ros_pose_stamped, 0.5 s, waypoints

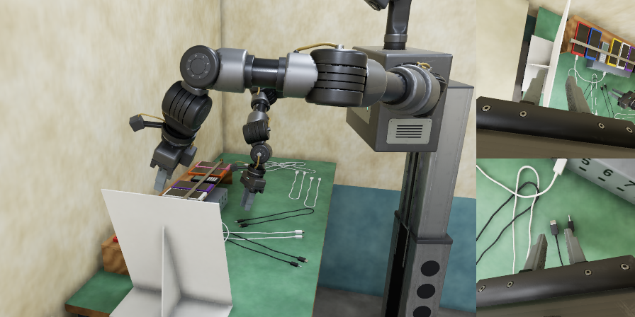R 496 -97 83, 28 12 -95, 41 -91 0, 30. L 673 432 401, 34 -34 -87, -24 -93 27, 35. Base. Camera 484 1240 732, 3 -94 -33, -100 -3 0
right_pose: {position: {x: 0.4962, y: -0.0972, z: 0.0833}, orientation: {x: -0.966, y: -0.209, z: -0.151, w: 0.032}}
right_gripper: {position: 0.0299}
left_pose: {position: {x: 0.6729, y: 0.4317, z: 0.4014}, orientation: {x: 0.963, y: -0.094, z: 0.194, w: 0.160}}
left_gripper: {position: 0.0347}
base: {forward: 0.0000, left: 0.0000, turn_left: 0.000}

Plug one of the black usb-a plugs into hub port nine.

right_pose: {position: {x: 0.4970, y: -0.0891, z: 0.0171}, orientation: {x: -0.971, y: -0.188, z: -0.143, w: 0.030}}
left_pose: {position: {x: 0.6725, y: 0.4312, z: 0.4020}, orientation: {x: 0.963, y: -0.095, z: 0.194, w: 0.160}}
